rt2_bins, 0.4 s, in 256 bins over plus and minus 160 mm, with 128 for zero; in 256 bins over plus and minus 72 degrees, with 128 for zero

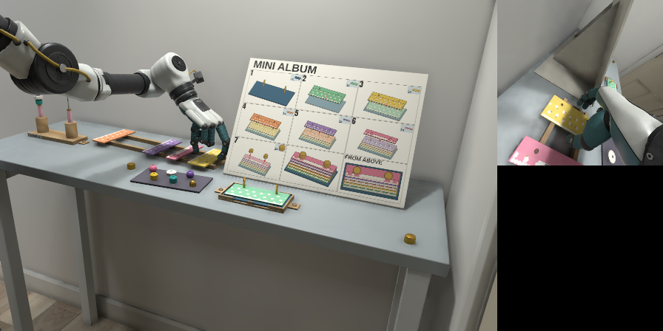R 540 -454 34, 0 0 -100, -9 -100 0, 62, tips 15 9 125, 24 86 125, 6 86 125, -10 40 66, -21 39 59. Base. Camera -365 -919 390, 87 34 -36, 38 -92 4

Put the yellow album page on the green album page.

0 128 128 121 128 128 128 92 128 124 128 128 130 128 128 130 128 128 128 129 128 128 129 128 128 128
